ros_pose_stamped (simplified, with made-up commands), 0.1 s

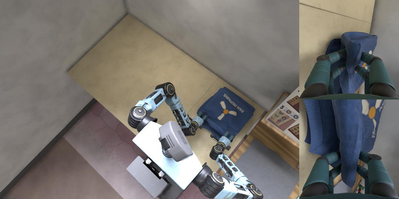R 436 -173 64, 79 3 -62, 62 3 79, 3, tips 18 -10 128, 19 9 129, -19 9 129, -19 -9 129. L 428 36 64, 79 3 -62, 62 2 79, 3, tips 19 12 129, 19 -8 128, -19 -8 129, -19 9 129. Base. Camera -42 -109 1700, 18 29 -94, 69 -72 -9
right_pose: {position: {x: 0.4364, y: -0.1735, z: 0.0644}, orientation: {x: 0.624, y: 0.648, z: 0.313, w: 0.304}}
right_gripper: {position: 0.0027}
right_thumb: {thumb_x: 0.0180, thumb_y: -0.0100, thumb_z: 0.1279}
right_index: {index_x: 0.0186, index_y: 0.0089, index_z: 0.1293}
right_middle: {middle_x: -0.0186, middle_y: 0.0090, middle_z: 0.1295}
right_ring: {ring_x: -0.0186, ring_y: -0.0091, ring_z: 0.1287}
left_pose: {position: {x: 0.4281, y: 0.0356, z: 0.0643}, orientation: {x: 0.624, y: 0.648, z: 0.315, w: 0.303}}
left_gripper: {position: 0.0032}
left_thumb: {thumb_x: 0.0187, thumb_y: 0.0116, thumb_z: 0.1288}
left_index: {index_x: 0.0186, index_y: -0.0078, index_z: 0.1281}
left_middle: {middle_x: -0.0186, middle_y: -0.0080, middle_z: 0.1288}
left_ring: {ring_x: -0.0186, ring_y: 0.0094, ring_z: 0.1293}
base: {forward: 0.0000, left: 0.0000, turn_left: 0.000}

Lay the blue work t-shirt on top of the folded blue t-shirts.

right_pose: {position: {x: 0.4363, y: -0.1731, z: 0.0644}, orientation: {x: 0.626, y: 0.652, z: 0.308, w: 0.296}}
right_gripper: {position: 0.0249}
right_thumb: {thumb_x: 0.0190, thumb_y: -0.0351, thumb_z: 0.1314}
right_index: {index_x: 0.0186, index_y: 0.0314, index_z: 0.1308}
right_middle: {middle_x: -0.0186, middle_y: 0.0315, middle_z: 0.1310}
right_ring: {ring_x: -0.0186, ring_y: -0.0321, ring_z: 0.1312}
left_pose: {position: {x: 0.4285, y: 0.0357, z: 0.0644}, orientation: {x: 0.627, y: 0.651, z: 0.309, w: 0.296}}
left_gripper: {position: 0.0262}
left_thumb: {thumb_x: 0.0187, thumb_y: 0.0357, thumb_z: 0.1308}
left_index: {index_x: 0.0186, index_y: -0.0318, index_z: 0.1306}
left_middle: {middle_x: -0.0186, middle_y: -0.0316, middle_z: 0.1303}
left_ring: {ring_x: -0.0186, ring_y: 0.0314, ring_z: 0.1308}
base: {forward: -0.0002, left: 0.0000, turn_left: 0.000}
